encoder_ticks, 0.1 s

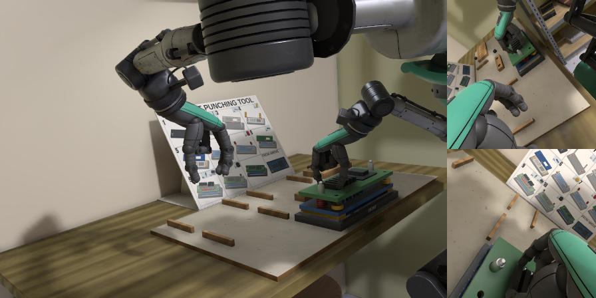R joints 20 23 -53 128 -5 -96 56, 377 -27 900, 4 1 -100, 100 -1 4, 23, tips 15 20 124, 15 72 126, 7 45 63, -10 43 56, -22 42 51. L joints 78 80 -78 101 122 -76 -75, 407 313 1001, -1 0 -100, 0 100 0, 48, tips 15 -15 124, 23 -78 125, 7 -78 126, -10 -40 66, -21 -39 59. Torso joints 307. Base. Camera -152 800 1178, 71 -67 -18, -70 -71 -9
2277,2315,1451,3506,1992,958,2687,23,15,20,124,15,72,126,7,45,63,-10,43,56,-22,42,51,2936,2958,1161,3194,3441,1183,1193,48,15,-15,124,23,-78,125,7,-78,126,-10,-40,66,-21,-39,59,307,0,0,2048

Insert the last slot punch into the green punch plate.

2277,2315,1450,3506,1991,959,2687,27,15,17,124,15,75,126,7,45,63,-11,43,55,-22,42,51,2936,2958,1161,3194,3441,1183,1193,48,15,-15,124,24,-78,125,7,-79,125,-10,-40,66,-22,-40,59,307,0,0,2048
